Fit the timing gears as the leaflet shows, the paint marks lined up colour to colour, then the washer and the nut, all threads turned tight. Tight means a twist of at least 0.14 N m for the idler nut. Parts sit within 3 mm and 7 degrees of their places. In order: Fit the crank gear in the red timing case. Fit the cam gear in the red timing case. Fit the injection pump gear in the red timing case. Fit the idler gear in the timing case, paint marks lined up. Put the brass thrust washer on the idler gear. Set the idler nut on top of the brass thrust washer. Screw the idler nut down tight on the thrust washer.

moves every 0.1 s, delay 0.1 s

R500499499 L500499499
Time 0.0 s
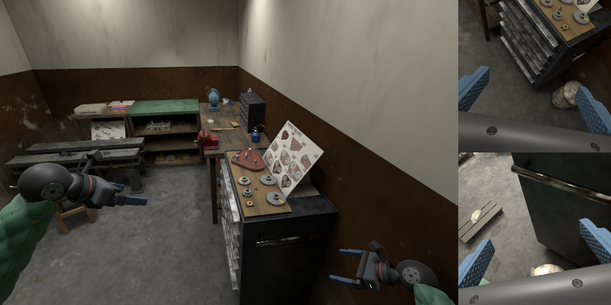C529 R596677361438557553563496578110e632673208 L429604370547565560581494442110e352656264

R496499496
R490500493500498500500
R479502487500497500500
R468503480500495500500 L500498498
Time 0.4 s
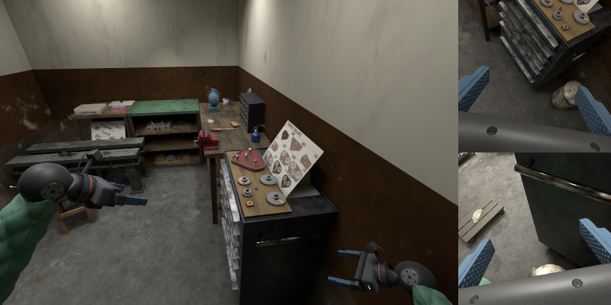C529 R593677359437557552562496579110e632673207 L429604370547565559581494442110e352656264

R460503475500494500500
R456503472500493500500
R454504472500493500500
R455504472500493500500
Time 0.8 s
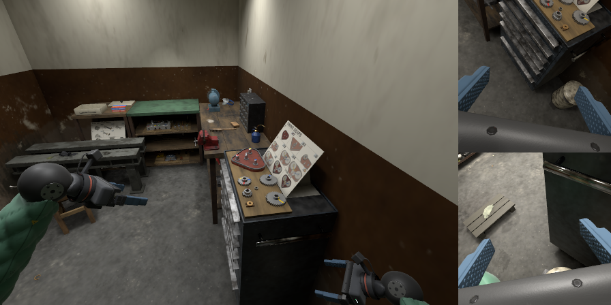C529 R577679349433557547555496583110e628674202 L429604370547565559581494442110e352656264

R458504474500493500500
R463504477500494501500
R471503482500495501500
R481502487
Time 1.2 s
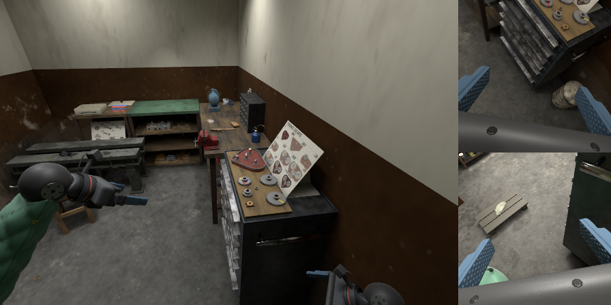C529 R560681340429557541548496588110e624675197 L429604370547565559581494442110e352656264

R490500492500498500500
hold
hold
hold
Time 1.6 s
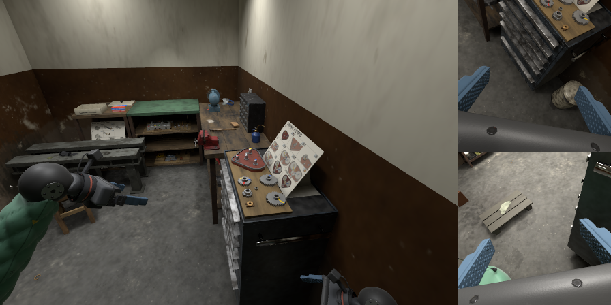C529 R556682337428557539545496589110e623676195 L429604370547565559581494442110e352656264

hold
hold
R501498498
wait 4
B504502497
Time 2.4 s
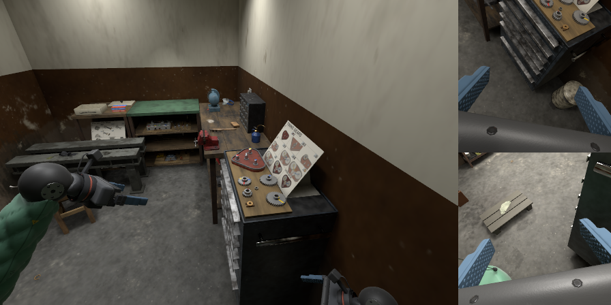C529 R556682337428557539545496589110e623675195 L429604370547565559581494442110e352656264

B511506491
B518510484
B525514478
B531518473
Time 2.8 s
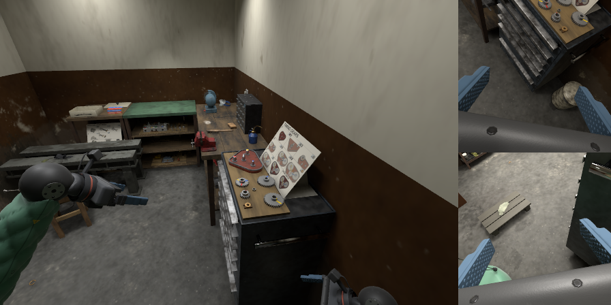C529 R556682339428557539545496589110e622676197 L429604371547565560581495442110e351656267

B537521469
B543523464
B546525462
B548526459
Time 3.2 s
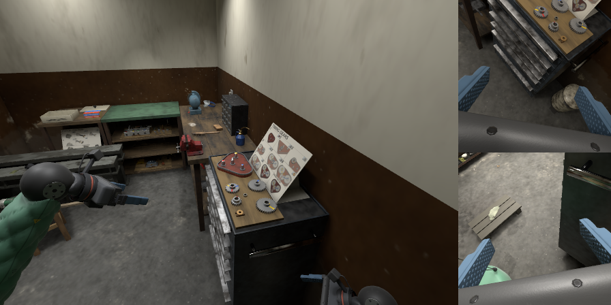C529 R556682338428557539545496589110e623676196 L429604371547565559581494442110e352656266

B550527457
B550527458
B550527459
B548525460
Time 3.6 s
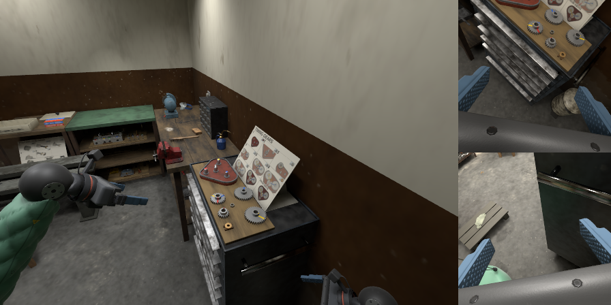C529 R556682337428557539545496589110e623676195 L429604371547565559581494442110e352656265

B544524462
B539522467
B534518472
B528515477
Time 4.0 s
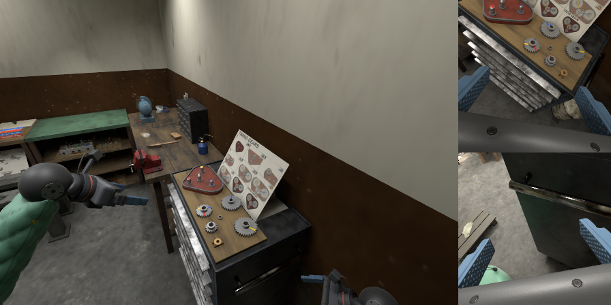C529 R557682337428557539545497589110e624675194 L429604370547566559581494442110e352656263

B520511483
B512507489
hold
hold
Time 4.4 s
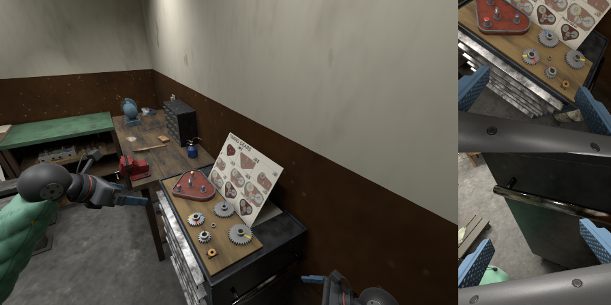C529 R557682336428557539545497589110e624675193 L429604369547566559581494442110e352656263

hold
hold
hold
hold
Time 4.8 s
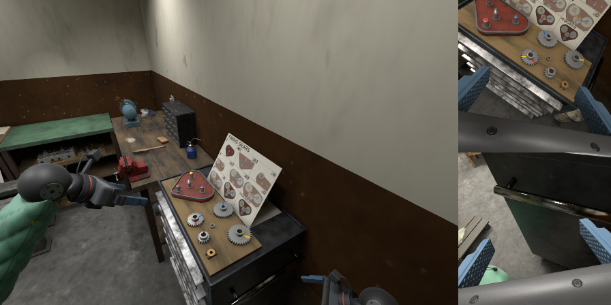C529 R556681337428557539545496589110e623675195 L429604370547565560581494442110e352656265

hold
hold
hold
hold
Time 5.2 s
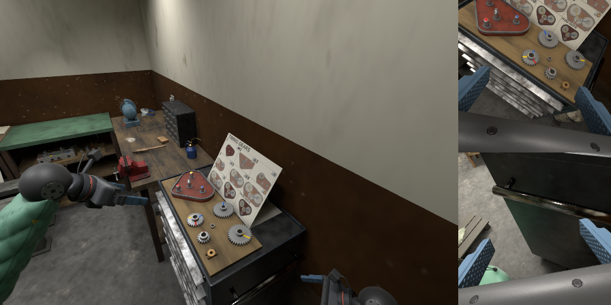C529 R556682337428557539545496589110e623675195 L429604370547565559581494442110e352656264

L502499499
L504500501499500500500
L507501502498499499500
L510502503497499499500e503499510
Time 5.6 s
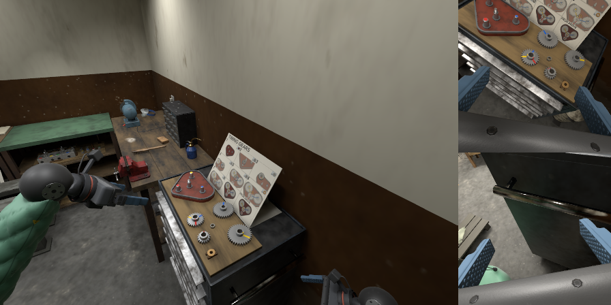C529 R556682337428557539545496589110e623676195 L429604371547566559581494442110e352656265

L513503503497498498500e503497512
L516504504496498498500e502497515
L519505504495498498500e505498518
L523505505494497498500e506496522
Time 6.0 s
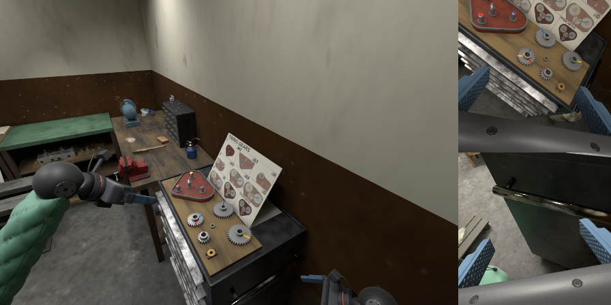C529 R556682337428557539545496589110e623675195 L434606372547567557583489445110e353656269

L526507506493497498500e507495523
L527508506492496498500e507495525
L529509506492496498500e507494526
L531510506491495498500e508493528
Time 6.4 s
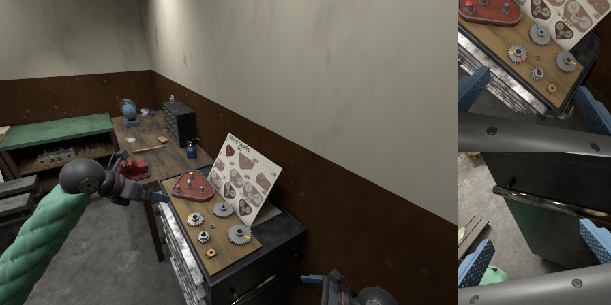C529 R556682337428557539545496589110e623675195 L444610375546572552585482450110e355654278

L533511505491494499500e508491530
L534512505491493500500e509490531
L534514504491493501500e509488532
L534514503491493501500e510487532
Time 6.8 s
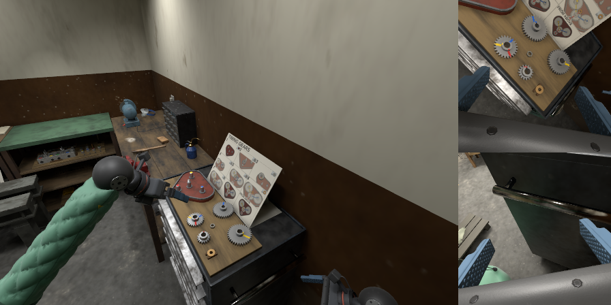C529 R556682337428557539545496589110e623675195 L457615378543577547588475460110e358650289

L534515503492492501500e510486532
L533516502492490502500e510483534
L531517501492489504500e510481534
L529517501493489504500e510480533
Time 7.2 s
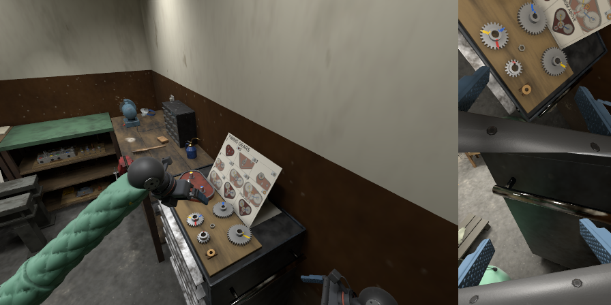C529 R556682337428557539545496589110e623675194 L470622380536584542593473474110e361644301

L527518501494489505500e510479532
R500499499 L523520500495488506500e509478532
L520520500496487506500e509476531
L516520500498487506500e508475529
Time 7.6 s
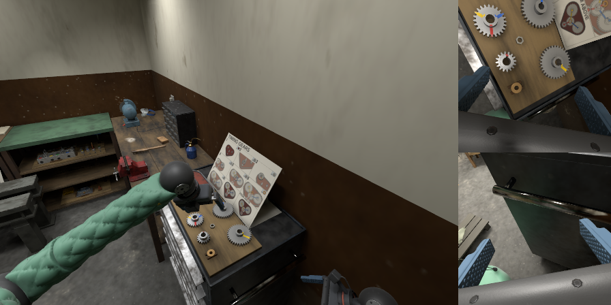C529 R556682337428557539545496589110e623675194 L481630381523589539597478492110e365636314

L512519500499487507500e508474527
L508519501500486507500e508474526
L504518502501486507500e508473525
L501518503502486507500e507474523
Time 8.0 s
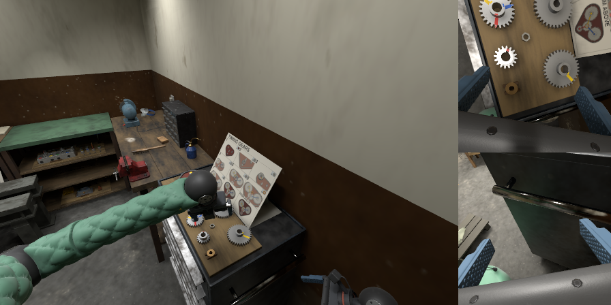C529 R556682337428557539545496589110e623675194 L487639381507591540599488512110e368625325

L498517503504487507500e507474521
L495516504505487507500e506474519
L492514505505488506500e505475517
L490512505505488505500e505475516
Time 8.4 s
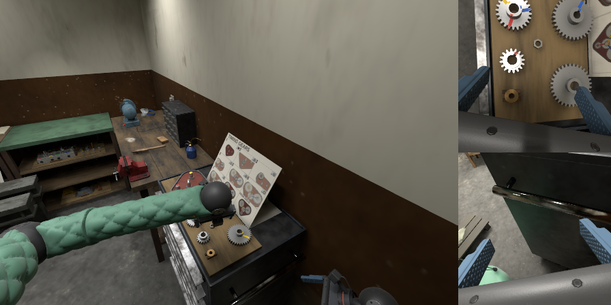C529 R556682337428557539545496589110e622675194 L486647383489589544595497531110e370614334

L488511505506489505500e505475515
L487509505506490505500e505477513
L486508505506491505500e505480511
L487506505506492504500e504481510
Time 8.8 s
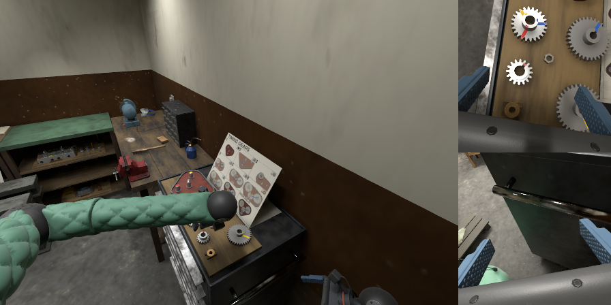C529 R556682337428557539545496589110e623675194 L482652386475584549589500546110e371604340

L487505506506492504500e504483509
L487504505506493503500e505484508
L489503504505494503500e503488506
L490501503504496502500e504490505
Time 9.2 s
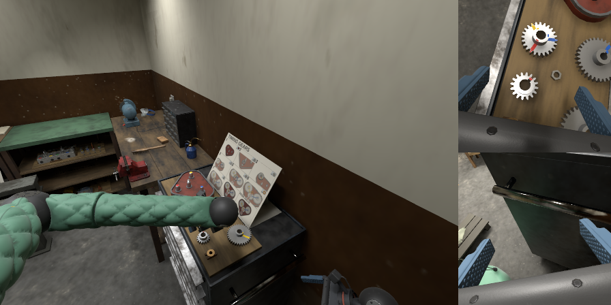C529 R556682337428557539545496589110e622675194 L477655388465578552583501555110e373597343

L492500502503497502500e502492504
L494500501502498501500e503495503
L497500500
hold
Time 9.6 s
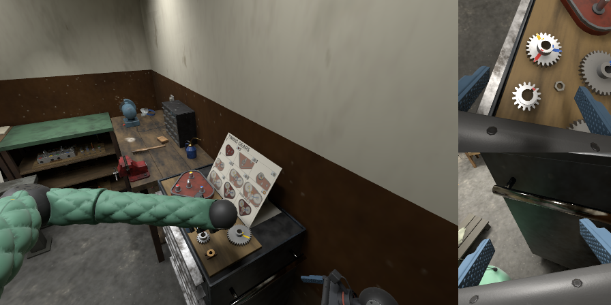C529 R556682336428557539545496589110e622675194 L474656390460574554581500559110e373593344

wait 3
L499498499
L499497498
hold
hold
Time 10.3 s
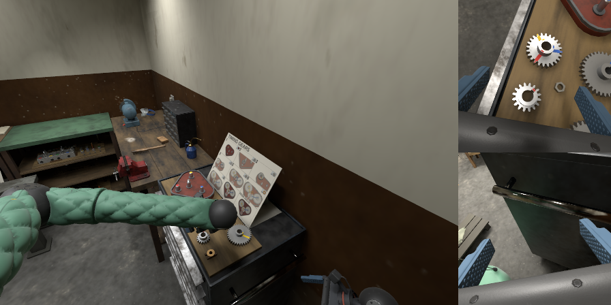C529 R556682336428557539545496589110e622675194 L474656390460574554581500559110e373593344

L499500499501499500460
L499504499501499500460e503500502
L499511498500500500460e504495504
L499519498500500500466e508488508
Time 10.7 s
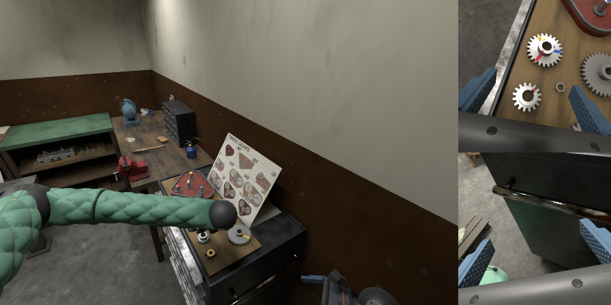C529 R556682337428557539545496589110e623675194 L474656390460574554580500560082e373593345

L500526499e512485511
L500528499e512494508
L500525499e508505503
L499519498e505510500
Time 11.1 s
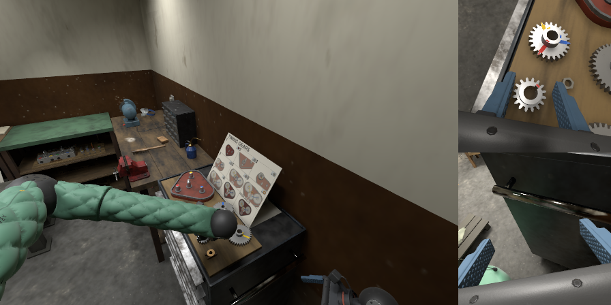C529 R556682337428557539545496589110e622675194 L473668390459574554580500560048e377589348

L499512498
L499505498
hold
hold
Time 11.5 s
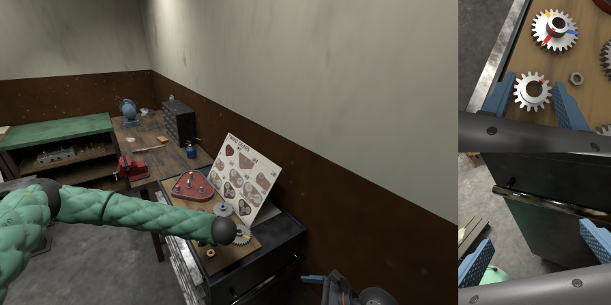C529 R556682336428557539545496589110e622675194 L473673389459574554580500560048e377591347

L499498500500500500460
L499499500500500500460
L499499499500500500460
L499499499500500500468
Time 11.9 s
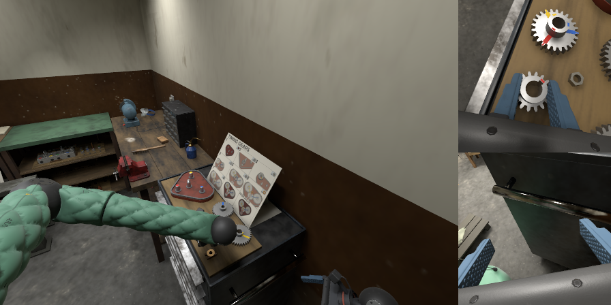C529 R556682336428557539545496589110e622675194 L473673390459574554580500560032e377591347

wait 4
L499493499
L498485501500501500500
L495475508500503500500
L490469516500506500500
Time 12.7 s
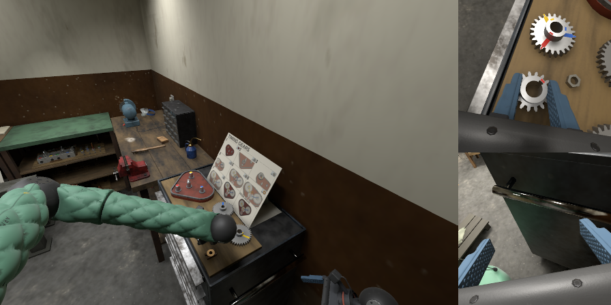C529 R556682336428557539545497589110e622675194 L473669390460574554581500559032e377590347

L484467527500510500500e478472494
L479468537501514500500e474467491
L476474544501517500500e471470487
L474479546500518500500e472475485
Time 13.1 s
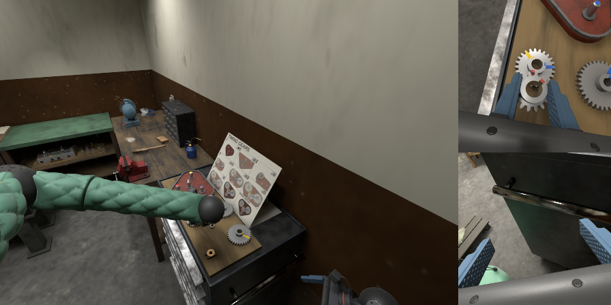C529 R556682336428557539545496589110e622675194 L467657403469574560589500546032e368579345

L474484546500518500500e473480484
L474486547500518499500e476485484
L475489548500519499500e479488485
L474491548500519500500e484490488
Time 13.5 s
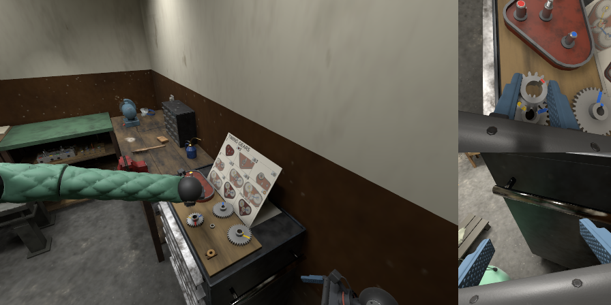C529 R556682336428557539545496589110e623675194 L457651422485574565598500522032e357570338

L474493548501520500500e487490490
L475495547501520500500e492490494
L475498547501520500500e497492498
L477500544500519500500e502494502
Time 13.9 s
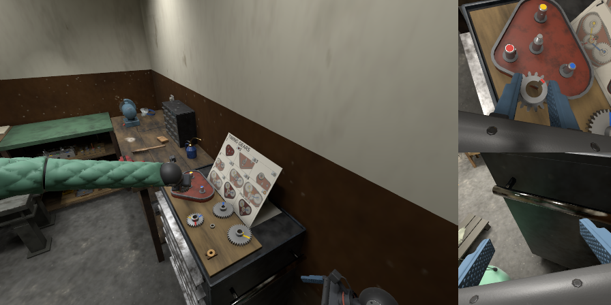C529 R556681336428557539545496589110e623675194 L446650443504574567600500494032e351565333

L479502540500519500500e507493507
Re500502506 L482504534500517500500e510492509
L487505525501514500500e512495511
L492502516501512500500e512495511
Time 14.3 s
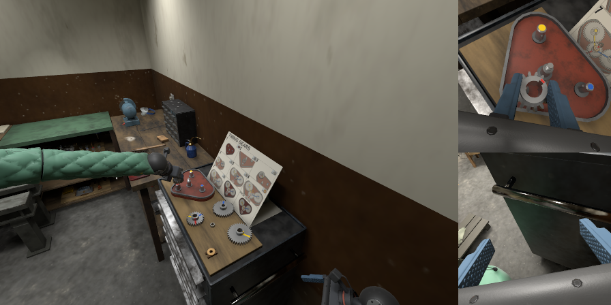C529 R556681336428557539545497589110e623676194 L438651458520574564595500469032e351561333

L496505507500508500500
L498501503500505500500
hold
L501500498
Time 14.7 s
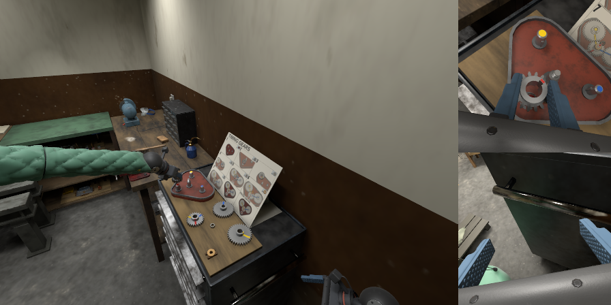C529 R556681336428557539545496589110e623675193 L436653462527574562591500460032e353559335

hold
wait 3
L502497498
hold
L502498498
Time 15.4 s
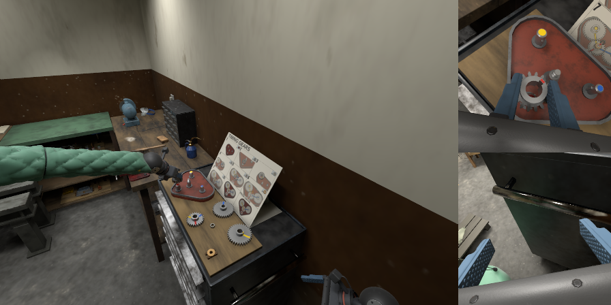C529 R556681336428557539545496589110e623675193 L437653462527574562591500460032e353559335

L502498498
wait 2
L500498497
L500500496
L500501495
L500502495501499499500
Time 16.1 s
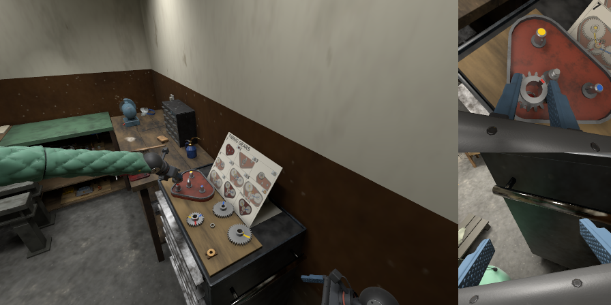C529 R556681336428557539545496589110e623675193 L436654462527574562591500460032e353559335

L500502495
L500504496
L501503497
L501504498
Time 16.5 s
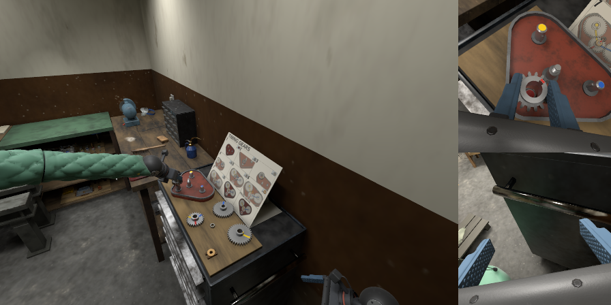C529 R556681336428557539545496589110e623675193 L436656460527573562592500460032e352561334

L501504498
L501504498
L501503498
L501503498
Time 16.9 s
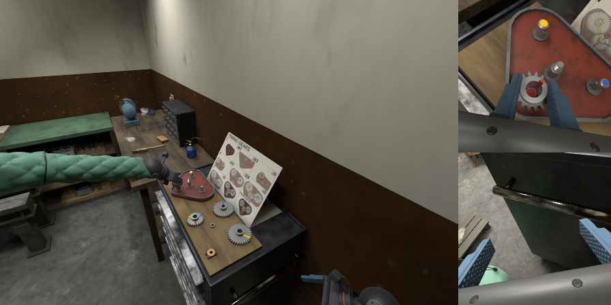C529 R556681336428557539545496589110e623675193 L436658460527573562592500460032e352563334

L501503498
L501504498e509503508
L501504498
L501504498
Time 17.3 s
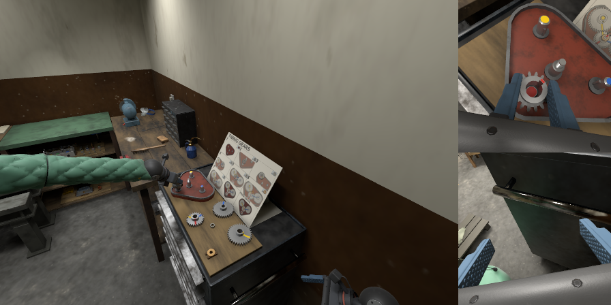C529 R556681336428557539545496589110e623675194 L436661460527573562592500460032e353564335

L501503498
L501503498
L501504498
L501504498
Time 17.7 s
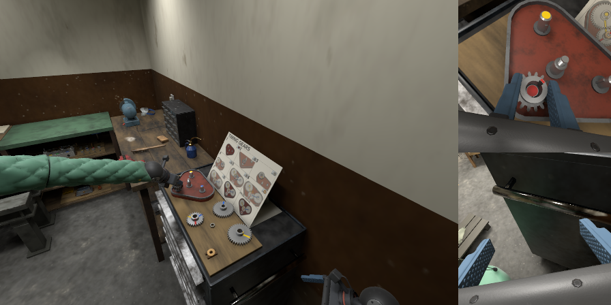C529 R556681336428557539545496589110e623675193 L436663460527573562592500460032e353565335

L501504498
L501503498
L501503498
L501502499
